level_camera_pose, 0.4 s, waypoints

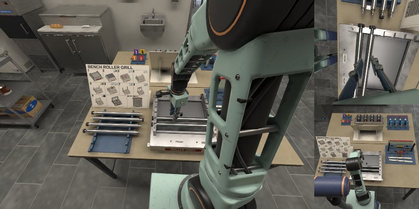R 89 554 395, 1 100 0, -34 0 94, 28. Base. Head 3 50. Camera 715, 0 76 65, 100 0 0
R522638349501600500466500594028 B500500500 E500500

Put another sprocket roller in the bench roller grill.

R502639347501600500418501557028
